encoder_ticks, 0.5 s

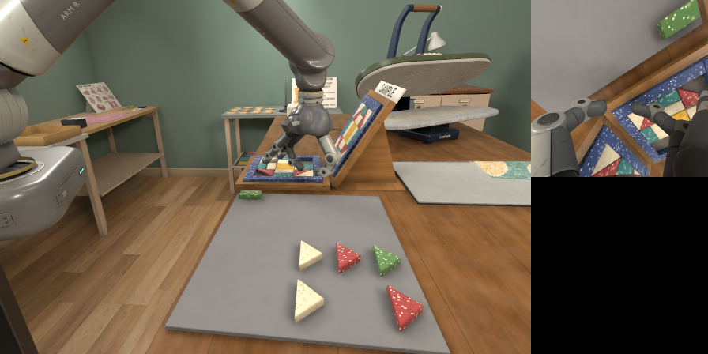R joints 10 45 25 84 -38 65 -116, 685 77 61, 0 2 -100, -47 88 1, 37, tips 0 -32 158, 30 125 157, 0 29 160, -30 125 157. Torso joints 791. Base. Camera 365 -609 340, 26 89 -36, 95 -30 -4
2166,2557,2338,3005,1614,2792,730,37,0,-32,158,30,125,157,0,29,160,-30,125,157,791,0,0,2048

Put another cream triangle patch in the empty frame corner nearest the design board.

2327,2495,2375,3133,1617,2735,501,38,0,-31,158,30,125,157,0,29,160,-30,125,157,791,0,0,2048
